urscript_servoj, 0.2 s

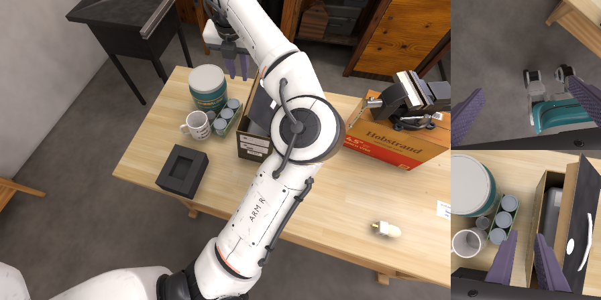R joints -27 132 27 66 -62 89 -137, 496 -528 289, 15 -15 -98, -70 -71 0, 26. L joints 144 35 -94 94 -42 112 -113, 325 159 388, 0 0 -100, 0 -100 0, 128. Torso joints 383. Camera 62 -317 748, 44 -13 -89, -44 -89 -9
servoj([-0.4720, 2.2989, 0.4652, 1.1601, -1.0826, 1.5550, -2.3995]) # right
rq_move(203) # right
servoj([2.5096, 0.6175, -1.6358, 1.6452, -0.7343, 1.9577, -1.9649]) # left
rq_move(0) # left
set_torso([0.383])

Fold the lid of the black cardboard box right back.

servoj([-0.4459, 2.2178, 0.4202, 1.2736, -1.1312, 1.4788, -2.3653]) # right
servoj([2.5094, 0.6201, -1.6354, 1.6465, -0.7336, 1.9575, -1.9650]) # left
